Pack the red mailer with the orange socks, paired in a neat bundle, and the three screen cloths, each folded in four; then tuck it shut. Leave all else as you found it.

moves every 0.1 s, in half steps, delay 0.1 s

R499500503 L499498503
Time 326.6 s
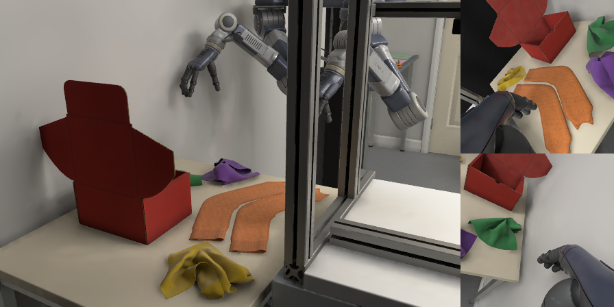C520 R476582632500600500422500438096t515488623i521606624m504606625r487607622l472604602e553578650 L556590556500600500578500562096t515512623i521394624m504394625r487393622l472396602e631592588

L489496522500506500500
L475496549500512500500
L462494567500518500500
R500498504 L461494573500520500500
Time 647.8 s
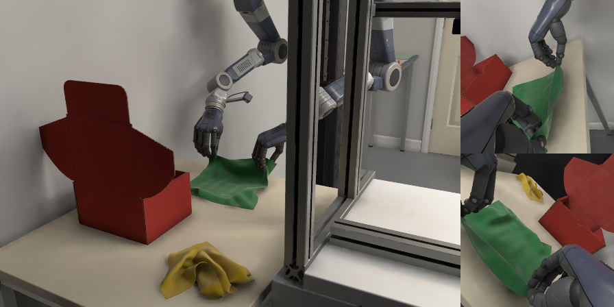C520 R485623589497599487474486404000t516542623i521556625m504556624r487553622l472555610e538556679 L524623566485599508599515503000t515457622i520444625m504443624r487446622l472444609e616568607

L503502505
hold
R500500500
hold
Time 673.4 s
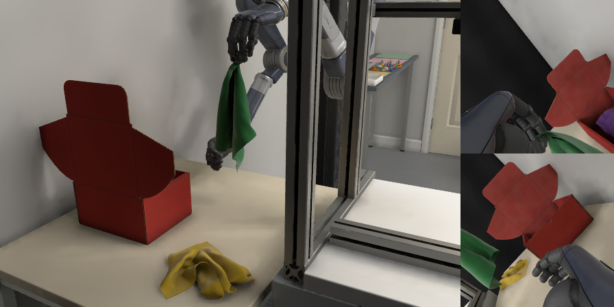C520 R497612558537510408407500462045t515517624i521577626m504577626r487578622l472579609e542562660 L505538519471593476571538560000t516459623i521444625m504444625r487448622l473446610e578564566

hold
hold
hold
hold
hold
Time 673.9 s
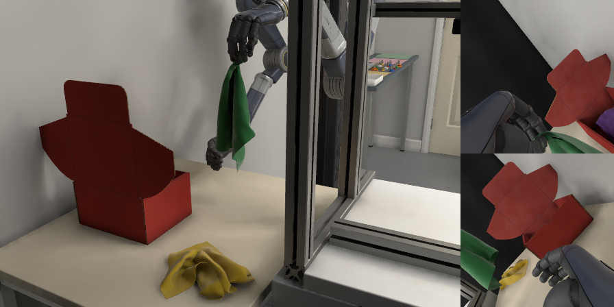C520 R497612558537510408407500462045t515517624i521577626m504577626r487578622l472579609e542562660 L505538519471593476571538560000t516459623i521444625m504444625r487448622l473446610e578564566

hold
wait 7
R497498499500496500500 L498498505499510498500
R494496497500494500500 L497498506501520497500
R493496495500492500500 L496498505501524497500
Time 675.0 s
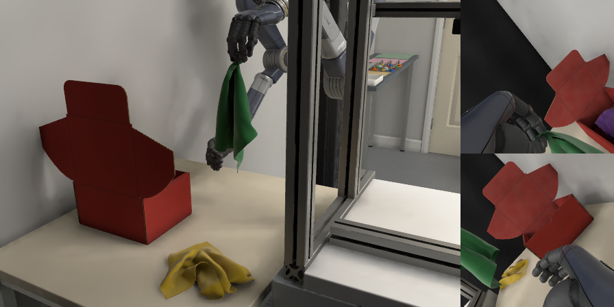C520 R497612557538510408408500461045t515517624i521577626m504577626r487578622l472579609e541562660 L505538519471593476573538557000t516459623i521444625m504444625r487448622l473446610e578564565

R494496497501490502500 L495498507501524497500
R492496498501490502500 L495498507501524497500
R492496498500490500500 L495498507501524497500
R492496498500492500500 L497498506501524497500
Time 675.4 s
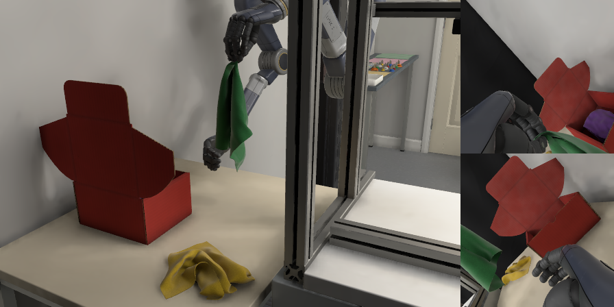C520 R496612556545511411411500455045t515517624i521577626m504577626r487578622l472579609e538564661 L503538521469594483583535544000t516459623i521444625m504444625r487448622l473446610e578563563

R494496497500492500500 L497498506501522497500
R494496497500490500500 L495500507500522496500
R493496495500490500500 L495498507500524496500
R491496496501492502500 L495498507501524497500
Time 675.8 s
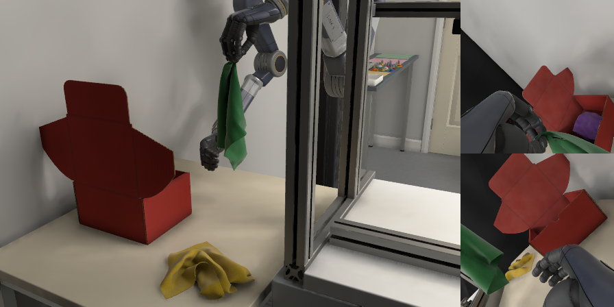C520 R494611556551511414414500449045t515517624i521577626m504577626r487578622l472579609e534566660 L502538522469594488590533528000t516459623i521444625m504444625r487448622l473446610e577561559

R494496497503490501500 L495498507501524497500
R494496497500490500500 L497498506501524497500
R494496497500492500500 L497498506501522497500
R492498498501492502500 L495498507501522497500
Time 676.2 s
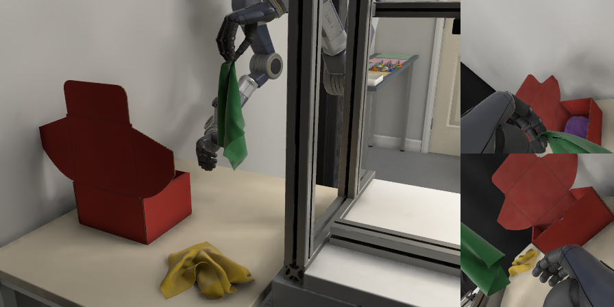C520 R493610555557512418418500443045t515517624i521577626m504577626r487578622l472579609e530567659 L501538523470595494595530511000t516459623i521444625m504444625r487448622l473446610e576559555

R492496498501490502500 L495498507501524497500
R494496497500490500500 L495498507501524497500
R493496495500492500500 L495500507501524497500
R494496497500492500500 L495500507500524496500
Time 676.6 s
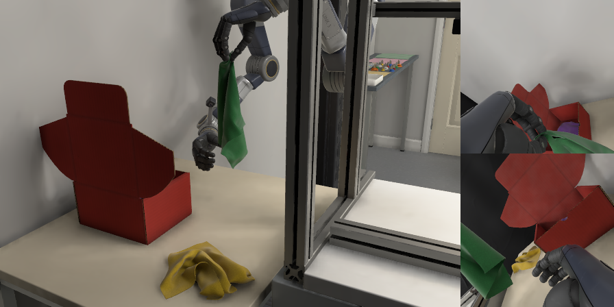C520 R491610554562512422422500438045t515517624i521577626m504577626r487578622l472579609e527568658 L499538525472596499596528495000t516459623i521444625m504444625r487448622l473446610e574556552

R492496498500490500500 L495498507498522497500
R494496497500490500500 L495498507499522498500
R493496495501490502500 L495498507501524497500
R494498497501490502500 L495498507501524497500
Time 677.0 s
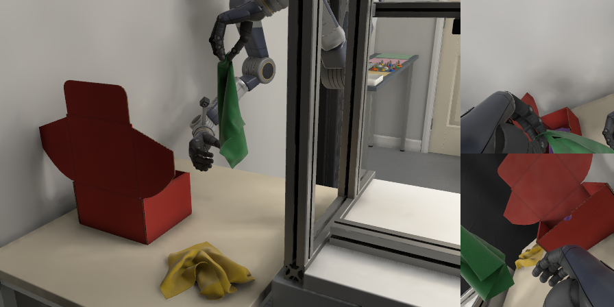C520 R489609553567512427426500432045t515517624i521577626m504577626r487578622l472579609e523569655 L498538526475597504594526478000t516459623i521444625m504444625r487448622l473446610e572553548

R494496497500492500500 L494498506501524497500
R494496497500492500500 L495500507500524496500
R491496496501490502500 L495498507500522496500
R491496496501490502500 L495498507501522497500
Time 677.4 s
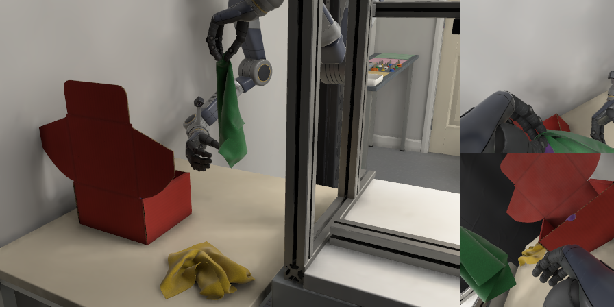C520 R488609552572513432431500427045t515517624i521577626m504577626r487578622l472579609e520570652 L497538527479597508589523461000t516459623i521444625m504444625r487448622l473446610e569549545

R494496497500492500500 L495498507501522497500
L498498505499514498500
R500498500500498500500
hold
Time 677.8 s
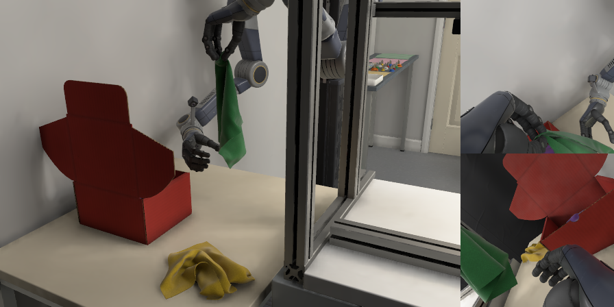C520 R486609551576513436435501424045t515517624i521577626m504577626r487578622l472579609e517571650 L495538528482598511583521448000t516459623i521444625m504444625r487448622l473446610e567545543

hold
hold
hold
hold
